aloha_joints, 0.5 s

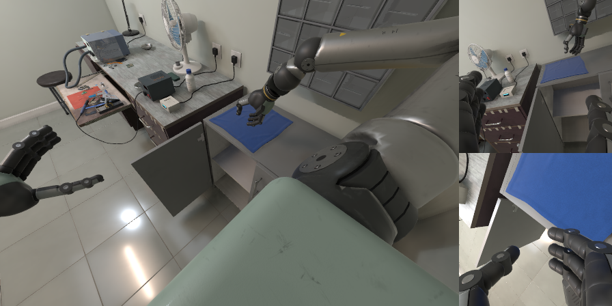R joints 33 116 -42 128 -41 3 -95, 449 -475 969, 53 8 -85, -70 -53 -48, 36, tips 0 -30 145, 23 24 146, 0 24 146, -23 24 146. L joints 32 46 -20 117 -49 19 128, 528 50 1088, 22 -97 -8, -89 -16 -43, 126, tips 0 76 145, 23 -74 147, 0 -74 147, -23 -74 147. Torso joints 670. Camera 108 -54 1391, 45 -44 -78, -69 -72 0
[0.566, 0.800, -0.352, 2.037, -0.855, 0.329, 2.234, 1.00, 0.000, 0.076, 0.145, 0.023, -0.074, 0.147, 0.000, -0.074, 0.147, -0.023, -0.074, 0.147, 0.571, 2.029, -0.729, 2.232, -0.707, 0.057, -1.657, 0.28, 0.000, -0.030, 0.145, 0.023, 0.024, 0.146, 0.000, 0.024, 0.146, -0.023, 0.024, 0.146, 0.670]

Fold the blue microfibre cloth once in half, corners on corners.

[0.566, 0.800, -0.351, 2.037, -0.855, 0.329, 2.234, 1.00, 0.000, 0.076, 0.145, 0.023, -0.074, 0.147, 0.000, -0.074, 0.147, -0.023, -0.074, 0.147, 0.445, 1.935, -0.654, 2.217, -0.908, 0.017, -1.333, 0.27, 0.000, -0.027, 0.146, 0.023, 0.025, 0.147, 0.000, 0.025, 0.147, -0.023, 0.025, 0.147, 0.670]
